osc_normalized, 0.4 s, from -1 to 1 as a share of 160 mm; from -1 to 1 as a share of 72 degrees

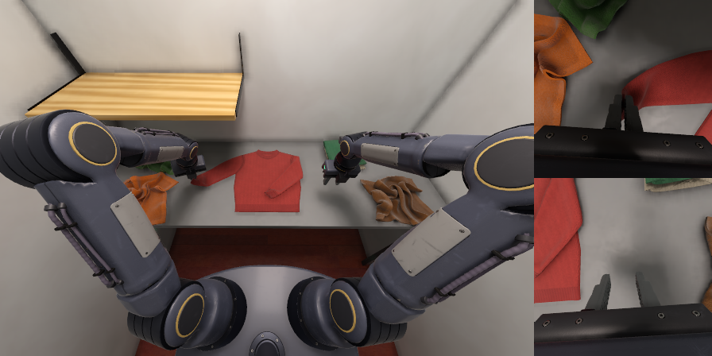R 462 -251 913, 17 0 -98, -1 -100 0, 36. L 512 311 884, 23 23 -94, 41 -90 -12, 4. Base. Head 0 52. Camera 48 0 1468, 61 0 -79, 0 -100 0

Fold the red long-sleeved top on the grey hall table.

[0.000, 0.000, 0.000, 0.000, 0.000, 0.000, 0.34, -0.030, -0.248, 0.144, 0.050, 0.052, -0.136, 0.89, 0.000, 0.000, 0.000, 0.000, 0.000]
